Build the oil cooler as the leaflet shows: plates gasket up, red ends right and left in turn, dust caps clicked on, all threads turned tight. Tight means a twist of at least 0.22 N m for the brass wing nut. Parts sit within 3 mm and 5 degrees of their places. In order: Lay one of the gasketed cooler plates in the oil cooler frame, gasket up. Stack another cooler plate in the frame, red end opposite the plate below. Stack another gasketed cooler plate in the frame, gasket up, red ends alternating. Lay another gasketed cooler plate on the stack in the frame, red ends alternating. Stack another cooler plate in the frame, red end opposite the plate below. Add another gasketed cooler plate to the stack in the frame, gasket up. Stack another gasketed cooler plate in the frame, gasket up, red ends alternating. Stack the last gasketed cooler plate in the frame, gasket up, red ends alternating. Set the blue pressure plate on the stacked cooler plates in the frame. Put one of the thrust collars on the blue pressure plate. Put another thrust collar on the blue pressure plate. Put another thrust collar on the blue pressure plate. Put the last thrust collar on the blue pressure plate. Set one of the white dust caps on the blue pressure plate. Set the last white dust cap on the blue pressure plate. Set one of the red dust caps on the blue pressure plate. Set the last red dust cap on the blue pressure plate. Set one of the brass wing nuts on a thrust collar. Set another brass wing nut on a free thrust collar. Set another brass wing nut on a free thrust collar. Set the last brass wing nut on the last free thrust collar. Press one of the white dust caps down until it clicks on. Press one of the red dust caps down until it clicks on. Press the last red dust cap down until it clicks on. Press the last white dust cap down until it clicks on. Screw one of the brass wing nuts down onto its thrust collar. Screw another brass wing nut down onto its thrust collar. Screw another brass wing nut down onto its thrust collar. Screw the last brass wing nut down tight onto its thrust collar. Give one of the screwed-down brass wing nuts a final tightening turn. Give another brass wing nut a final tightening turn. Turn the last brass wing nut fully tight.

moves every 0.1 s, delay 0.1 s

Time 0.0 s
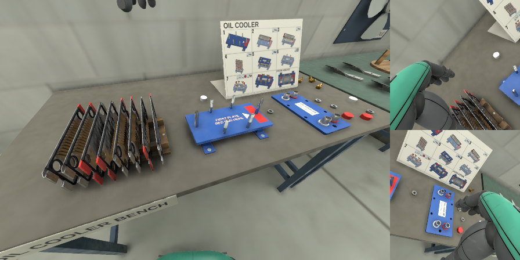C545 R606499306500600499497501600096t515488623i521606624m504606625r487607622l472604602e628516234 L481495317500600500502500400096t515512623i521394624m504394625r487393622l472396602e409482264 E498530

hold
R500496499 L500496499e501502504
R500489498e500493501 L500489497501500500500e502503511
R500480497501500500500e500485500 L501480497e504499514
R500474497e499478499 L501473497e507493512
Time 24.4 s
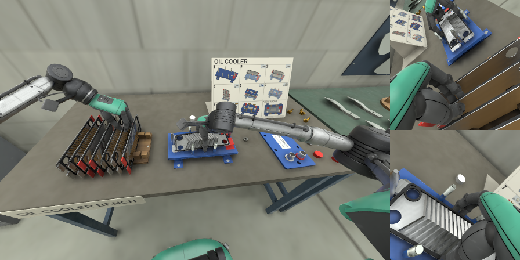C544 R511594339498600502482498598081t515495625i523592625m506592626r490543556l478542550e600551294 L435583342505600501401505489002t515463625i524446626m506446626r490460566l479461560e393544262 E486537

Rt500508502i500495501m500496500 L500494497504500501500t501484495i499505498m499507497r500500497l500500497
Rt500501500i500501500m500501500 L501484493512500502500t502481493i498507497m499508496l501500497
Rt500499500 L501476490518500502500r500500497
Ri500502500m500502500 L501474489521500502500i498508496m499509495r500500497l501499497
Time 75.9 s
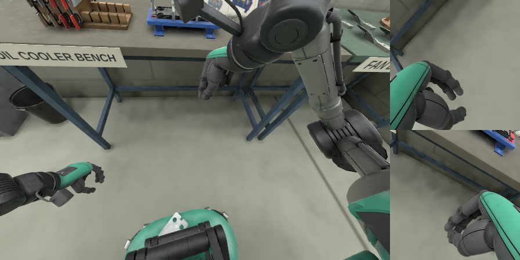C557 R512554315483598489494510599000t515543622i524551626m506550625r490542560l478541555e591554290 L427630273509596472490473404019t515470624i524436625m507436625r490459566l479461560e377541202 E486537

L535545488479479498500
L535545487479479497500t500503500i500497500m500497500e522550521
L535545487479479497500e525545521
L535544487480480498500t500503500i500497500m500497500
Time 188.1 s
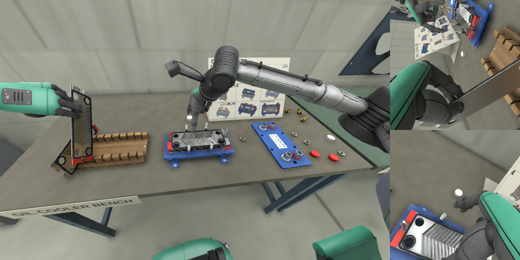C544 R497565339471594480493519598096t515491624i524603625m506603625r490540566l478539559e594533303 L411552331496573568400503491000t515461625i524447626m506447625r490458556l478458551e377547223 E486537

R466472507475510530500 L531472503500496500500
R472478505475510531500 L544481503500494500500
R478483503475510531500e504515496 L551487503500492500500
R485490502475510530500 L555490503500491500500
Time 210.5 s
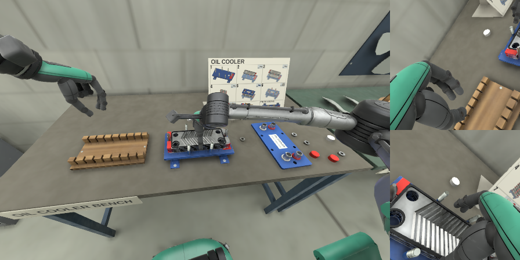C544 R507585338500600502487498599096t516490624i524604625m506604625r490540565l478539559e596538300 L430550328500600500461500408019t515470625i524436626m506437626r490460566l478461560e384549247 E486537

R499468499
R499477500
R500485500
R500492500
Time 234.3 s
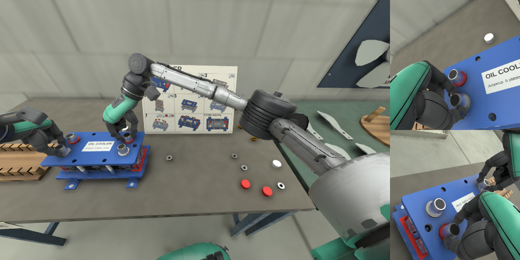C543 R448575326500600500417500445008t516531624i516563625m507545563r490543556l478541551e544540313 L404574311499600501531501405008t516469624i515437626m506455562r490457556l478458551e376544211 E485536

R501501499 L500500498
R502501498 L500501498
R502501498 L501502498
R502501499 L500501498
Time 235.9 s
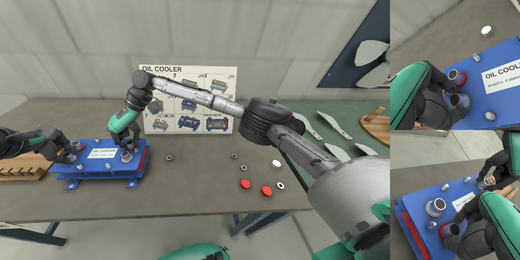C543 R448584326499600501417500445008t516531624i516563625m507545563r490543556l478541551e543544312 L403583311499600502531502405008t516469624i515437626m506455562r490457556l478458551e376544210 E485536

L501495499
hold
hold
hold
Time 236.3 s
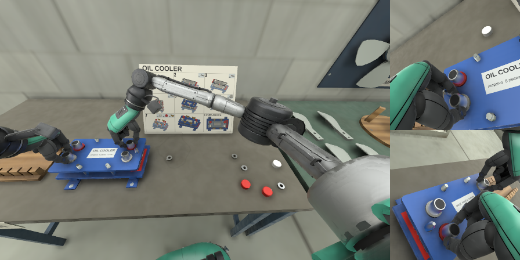C543 R448584326499600500417500444008t516531624i516563625m507545563r490543556l478541551e544544312 L403582311499600502531502405008t515469624i515437626m506455562r490457556l478458551e376544209 E485536

hold
R502500499t504533486i506467483 L500500498t502468486i507536482
Rt502516495i503484494 Lt501484495i503517494
Rt500499500i500501500 Lt500501500i500499500
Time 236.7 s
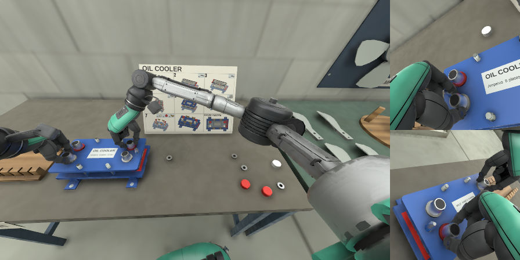C543 R448584326499600500417499445008t515531624i516563625m507545563r490543556l478541551e544544312 L403582311499600502531502405009t515469624i515437626m506455562r490457556l478458551e376544209 E485536

L500499499499500500500i500499500
Rt500498500i499501500 Lt499501500i499499500
Rt500498500i500501500 L501500499t500501500i500499500
Rt500496500i500502500 Lt500503500i500497500
Rt500492500i500508500m500499505r500499502l500499501 Lt500509499i500491499m500501505r500501502l500502504
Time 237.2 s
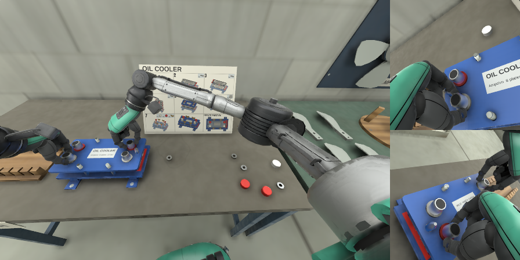C543 R448584326499600500417500445012t515528624i515566626m507545563r490543556l478541551e544544312 L403582311499600501531502405012t515472624i515434626m506455562r490457556l478458551e376544210 E485536

Rt500493500m500499506r500498506l501498505 Lt500507500i500492499m500501506r500502506l500501503
Rt500496500i500504500m499500507r500499504l500499504 Li500496499m500500506r500501505l501502506
Rm499500506r500499503l500499503 Lm500500506r500501503l501501503
Rm500500505r500500502l500500502 Lm500500505r500500502l500500502
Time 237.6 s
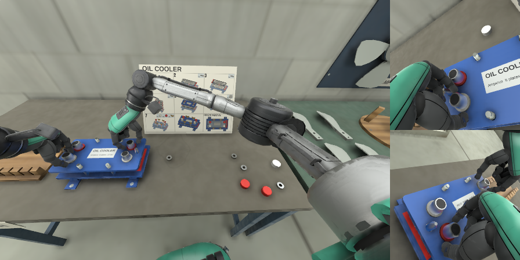C543 R448584326499600500417500445022t515521624i515573626m506544569r490541561l478540555e544544312 L403582311499600501531502405023t515479624i515427625m506456569r490459561l479460555e376544210 E485536

Rm500499504 Lt500499500m500501505r500500502l500500502
Rm500500502r500500502l501500502 Li500501501r500500502
Rr500500502 Lr500500502
R500492499r500500502l501500502 L500493500r500500502l500500502
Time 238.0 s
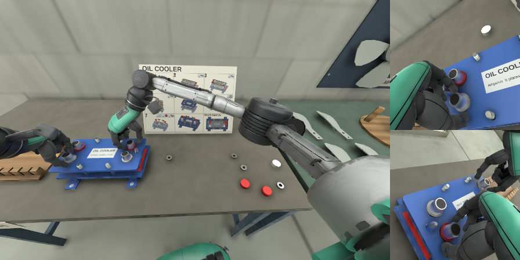C543 R448584326499600500417500445022t515521624i515573626m506543574r490541563l478539557e544544312 L403582311499600501531502405022t515479624i515428625m506457574r490459563l478461558e376544210 E485536

R500483499r500500502 L500483500r500500502
R500476500 L500476500
R500476500r500499501l500500501 L500475500r500501501
R500483499r500499501 L500483500
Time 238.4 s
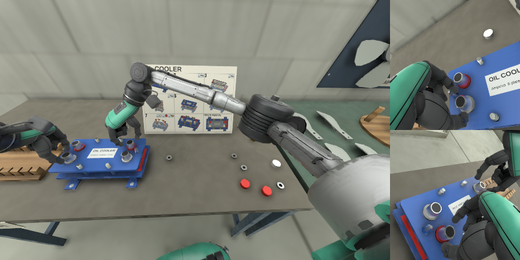C543 R448577326499600501417500445022t515521624i515573626m506544574r490541565l479539559e543541313 L403575311499600501531502405021t515478624i515428626m506457574r490459565l478461559e375543211 E485536

R500492499 L500492500
hold
hold
hold
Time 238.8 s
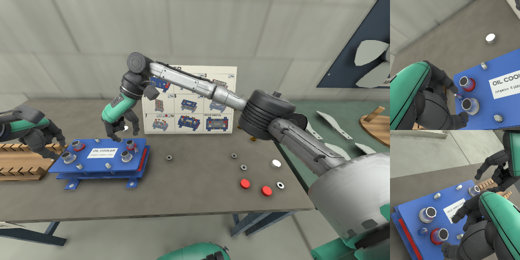C543 R448574326499600500417500445022t515521624i515573626m506544574r490540566l478539559e543540313 L403572311499600501531501405021t515478624i515428626m506457574r490460566l478461559e375543212 E485536

Lt500502500i500497500
Lt499510502i499488501
Lt499522501i499476500
Lt500528499i500472498
Lt501524497i501478497
hold
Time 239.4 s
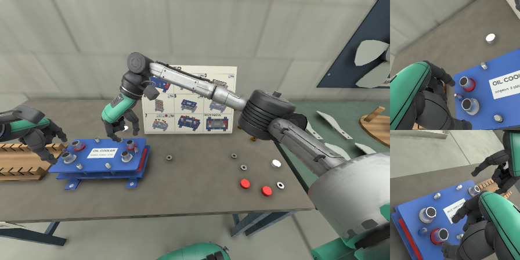C543 R448574326499600500417500445022t515521624i515573626m506544574r490540566l478539559e543540313 L403572311499600501531501405058t515502625i515402625m506457574r490460566l478461559e375543212 E485536

hold
hold
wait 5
Rt500494501i499507501
Rt500483502i499519501
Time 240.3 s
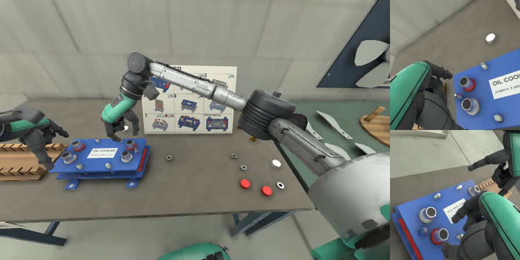C543 R448574326499600500417500445023t515520624i515574626m506544574r490540566l478539559e543540313 L403572311499600501531501405071t515512623i515394624m506457574r490460566l478461559e375543212 E485536

Rt500473500i500525500
Rt500473498i500523498
Rt500482497i501516497
Rt500491498
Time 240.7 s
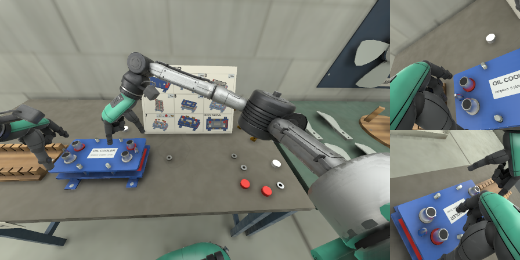C543 R448574326499600500417500445067t515491624i515602625m506544574r490540566l478539559e543540313 L403572311499600501531501405071t515512623i515394624m506457574r490460566l478461559e375543212 E485536

hold
hold
hold
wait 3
R516499499500502500500t500503501i500496502 L492499486500501500500t500494501i500503501
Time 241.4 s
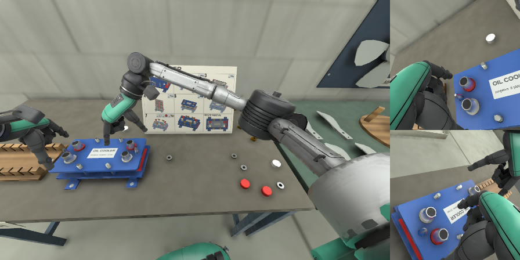C543 R448574326499600500417500445072t515488623i515606624m506544574r490540566l478539559e543540313 L403572311499600501531501405071t515512623i515394624m506457574r490460566l478461559e375543212 E485536

R533499498500505500500i499493502 L485499474500503500500i500505501
R542499497500506500500t500507502i500487503m500500498r500500498l500500499e547502502 L483497467500504500500t500494501i500505501e508419451
R548499496500507500500t500503501i500495501m500500501r500500501l501500500 L480496461500505500500t499493501i499508501e521421450
R558500496500509500500t500505500i500501499m500500501r500500501 L472497453500506499500t499493500i499508500e534430445
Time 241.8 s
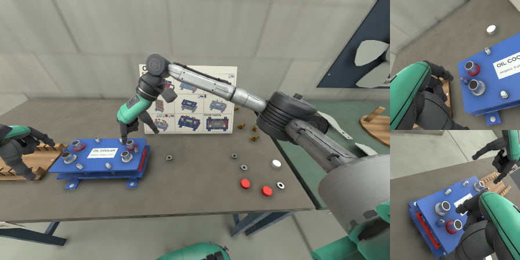C543 R464574325499600501412500452059t515493625i515591628m506544573r490540565l478539559e561541314 L396572299498600501525501403061t516504624i515401625m506457574r490460566l478461559e379515193 E485536

R565500495499510500500i500506498r500500501 L467497447500506499500t500491499i500512497e541447446
R568500495499510499500t500504500i500505498 L467497445500506499500t500490492i500512490e542468451
R568500495499510499500t500507500i500499498 L468498447500506500500t501487485i501513484e537488455
R567500495499510499500t500506500i500498498 L468500449499506500500t501489484i501510486
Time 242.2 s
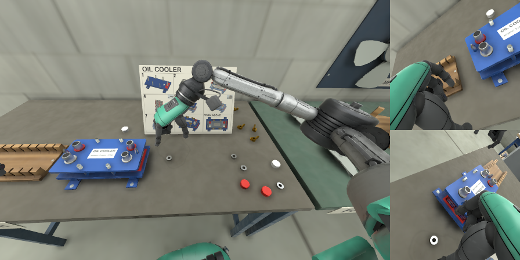C543 R491574322499600501406500465055t515498625i515593627m506544574r490540566l479539559e589541305 L383571276499600501516501401038t515491618i515418616m506457574r490460566l478461559e395500171 E485536

R566504496499510499500t500507498i500506499 L472500454499506500500t501491489i502509492
R564512496499509499500t500508492i500511499 L477501461499506500500t500497497i500501500
R563520496500509500500t500512484 L485504473499504500500t500491497i501506498m500500498r500499498l501500498
R562526497500509500500t501513493i500491501m500500499r500500499 L492509486t500498499i500503499m500499500r499500500l501500500
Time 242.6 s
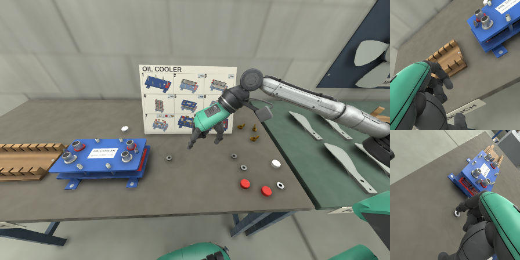C543 R518579320499600501402499479047t515510618i515601625m506544574r490540566l479539559e612539286 L373572260500600501509501400026t516482608i516425609m506457574r490460566l478461559e404505160 E485536

R560529497499509499500t501512504i500477501m500500497r500500497l500500498 L497509494499501500500t500496499i500501499r500500501
R558530497499509499500t500496504i499497500m500499500r500501500l500499500 Lt500499499i500503499m500500501r500500501
R553528497500508499500t501503490i500500498m500500501r500500501l500500501 L500501500t500492498i501510497m500500498r500500498l500500498
R546524497500507499500t500500487i500500490 Lt500501500i500502500m500501500r500500499l500501500
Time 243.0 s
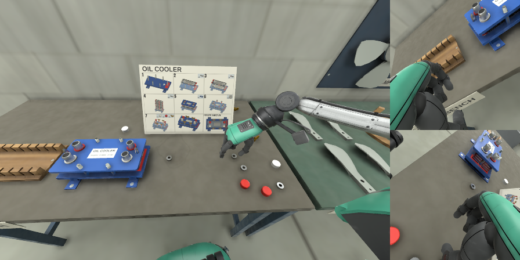C543 R542591319500600501400500491035t517516616i515591626m506543574r490540565l479539559e624530265 L372575259500600501508501400019t516477606i517431607m506456574r490460566l479461559e404506159 E485536

R533520498500505500500t500504490i500493489 Lt500502501i499497501r500500501l500500501
R518518499t499499497i501490483
R507513500t500502499i501490489 Lm500500501r500500501l500500501
R502506500i501493496 Li500499500
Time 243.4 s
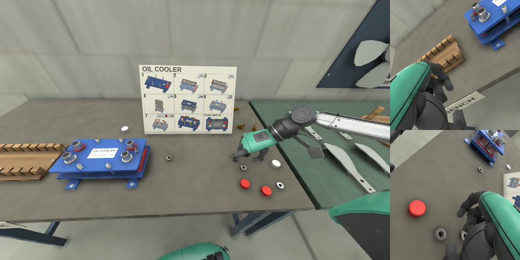C543 R552598318499600501400499496026t516519607i516578609m506544574r490540566l479539560e625527259 L372575259500600501508501400021t516479607i517428608m506457574r490460566l479461560e404506160 E485536

Rt501509498i500496503m500500498r500500498l500500498
Rt500501500i500497499m500499500r500501500l500500499
Rt500501499i501493495m500500499r500500499
Rt501507498i503485491m500500498r500501498l500500498
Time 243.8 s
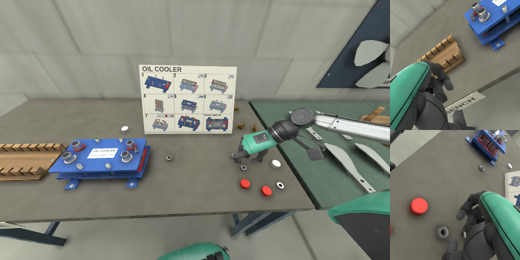C543 R552599318500600501400500496019t517523606i517572608m506543574r490540566l479539559e625527259 L372575259500600500508500400022t516479607i517428608m506457575r490460566l478461560e404506160 E485536

Rt500498500i500501499m500500501r500500501l500500501
R499505500t500497501i499505502r500500501
R499514499499501499500m500500502
R499519499
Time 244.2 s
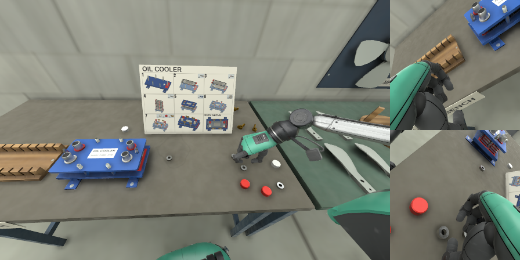C543 R552601318500600500400500496020t517522606i517572607m506543574r490540566l478539560e625527260 L372575259500600500508500400022t516479607i517428608m506457575r490460566l478461560e404506160 E485536

R499519499
R499516499
R499512500i500499500
R500508500t501505500i501495500
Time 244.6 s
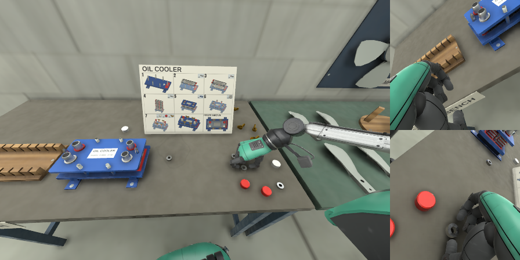C543 R551608317501600500400501497021t517522606i517572608m506543574r490540566l478539560e625529262 L372575259500600500508500400022t516479607i517428608m506457575r490460566l478461560e404506159 E485536

hold
Rt500504500i500495500
Rt500502500i500496501
Ri500496501
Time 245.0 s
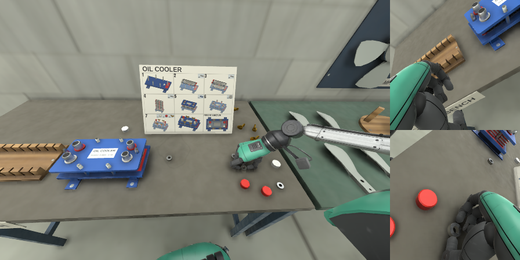C543 R551609317500600500400500497013t517526606i517566607m506543574r490540566l478539560e625530263 L372575259500600500508500400022t516479607i517428608m506457575r490460566l478461560e404506160 E485536

Rt500502500i500496501
Rt500503500i500496501
Rt500504500i500496500
Rt500504500i500496500
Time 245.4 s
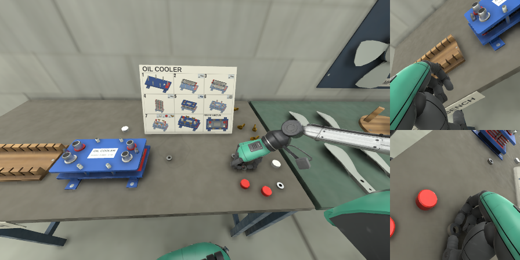C543 R551609317500600500400500497009t517529606i518562607m506543574r490540566l478539560e625530263 L372575259500600500508500400022t516479607i517428608m506457575r490460566l478461560e404506160 E485536

Rt500500499i500499500
Rt501503498i501496498m500500498r500500498l501500498
Rt501506497i501493497m500500497r500500497
Rt501508497m500500497l501500497
Rt500508497i501491497m500500497r500500497l501500497
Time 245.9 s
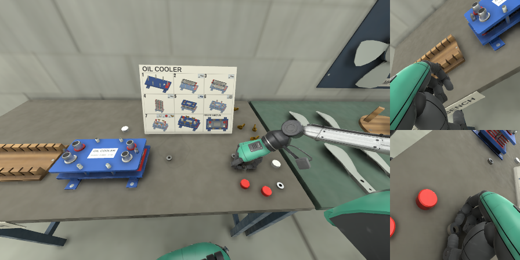C543 R551609317500600500400500497007t518530606i518562607m506543572r490540564l479539558e625529263 L372575259500600500508500400022t516479607i517428608m506457575r490460566l478461560e404506160 E485536

Rm500500497r500500497
Rm500500497l500500498
Rm500500497r500500497l500500498
hold
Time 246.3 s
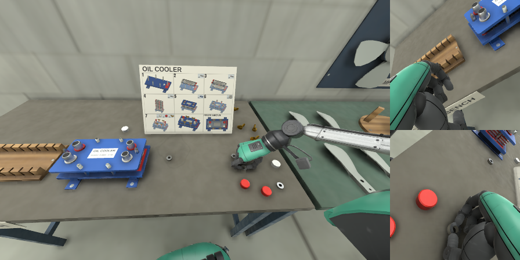C543 R551609317500600500400500497007t518531606i518562607m506543568r490540561l479539555e625529263 L372575259500600501508501400022t516479607i517428608m506457575r490460566l478461560e404506160 E485536

R500499500m500500497r500501497l500501498
R500494500
R485483502m500500497l500501498
R462470505i502491495m500501498r499501498
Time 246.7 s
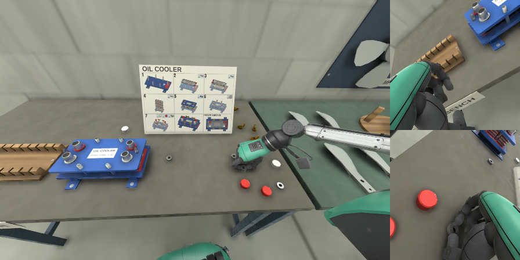C543 R551607317501600500400501497006t518531606i518562608m506543565r490541558l479540553e625529263 L372575259500600500508500400022t516479607i517428608m506457575r490460566l478461560e404506159 E485536

R446463507
R441461508
R441461508m500501499r500502499l500501499e478515542
R441461508e471512546
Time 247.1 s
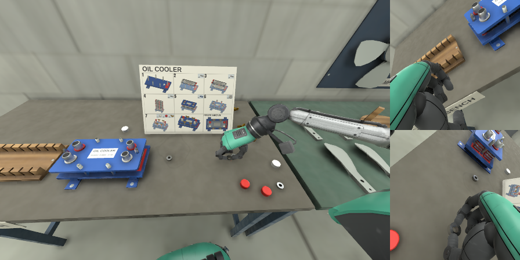C543 R529592320501600500400501496007t518531606i518562608m506544564r490542556l478541552e618537278 L372575259500600500508500400022t516479607i517428608m506457575r490460566l478461560e404506160 E485536

R441463508
R439468508
R436477509
R433489509
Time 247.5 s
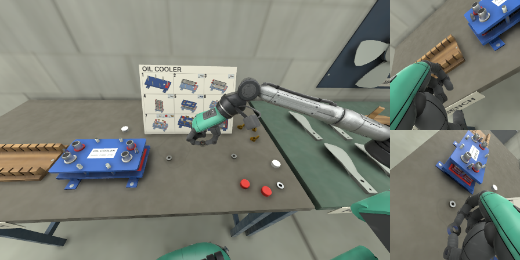C543 R504578324501600500400501496007t518531606i518562608m506545563r490543556l478542551e600542298 L372575259500600500508500400022t516479607i517428608m506457575r490460566l478461560e404506160 E485536

R431497509e442503536
R430500509e439500530
R430501509e437499523
R430501509e435499516
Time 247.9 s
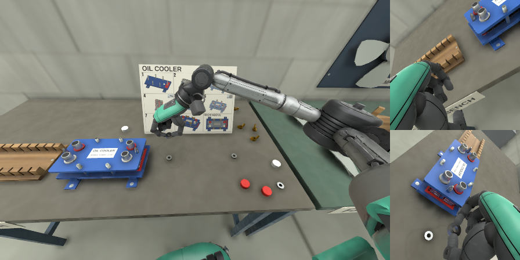C543 R475576328502600499400502496007t518531606i518562608m506545563r490543556l478542551e574542311 L373574259500600500508500400022t516479607i517428608m506457575r490460566l478461560e404506159 E485536

R433501509e437497510
R438501508
R447501507
R456501506
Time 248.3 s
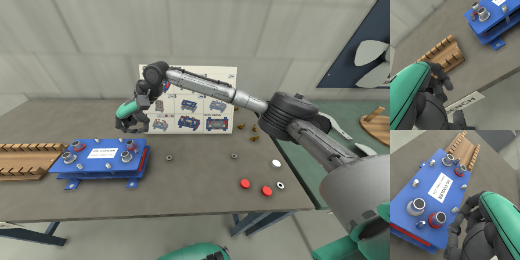C543 R447576332502600499400502496007t518531606i518562608m506545563r490543556l478542551e548540314 L373575259500600500508500400022t516479607i517428608m506457575r490460566l478461560e404506159 E485536

R470505505
R483510504
R494514503
R499514501
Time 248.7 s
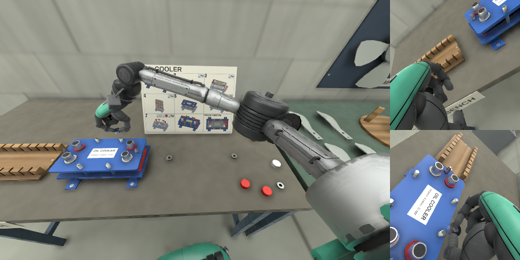C543 R436579334501600500400501496007t518531606i518562608m506545563r490543556l478542551e538541312 L373575259500600500508500400022t516479607i517428608m506457575r490460566l478461560e404506160 E485536

R501511500
R501508500500500501500
R500505501
hold
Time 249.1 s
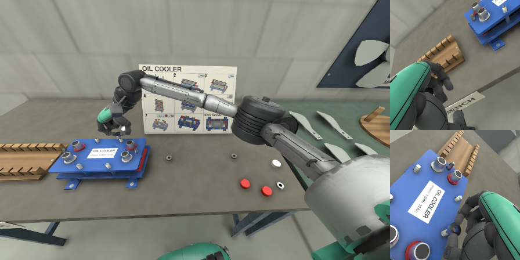C543 R436583334500600500400500497007t518531606i518562608m506545563r490543556l478542551e539543312 L372574259500600500508500400022t516479607i517428608m506457575r490460566l478461560e404506159 E485536

hold
R501500500
R501502499
R501505499
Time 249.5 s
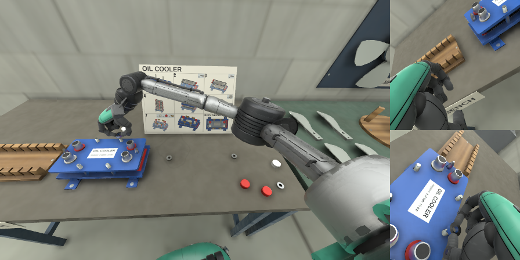C543 R436584334500600500400500497007t518531606i518562608m506545563r490543556l478542551e539544312 L372574259500600500508500400022t516479607i517428608m506457575r490460566l478461560e404506159 E485536

R501506499
R501505500
R500505500
R500505500
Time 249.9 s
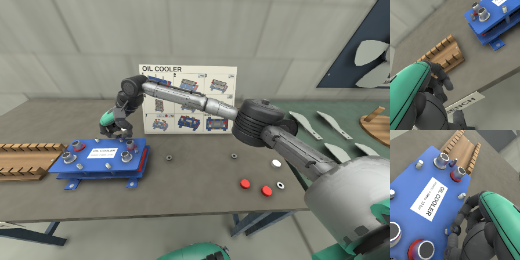C543 R436586334500600500400500497007t518531606i518562608m506545563r490543556l478542551e539545312 L372574259500600500508500400022t516479607i517428608m506457575r490460566l478461560e404506159 E485536

hold
hold
hold
R500502500
R500504500
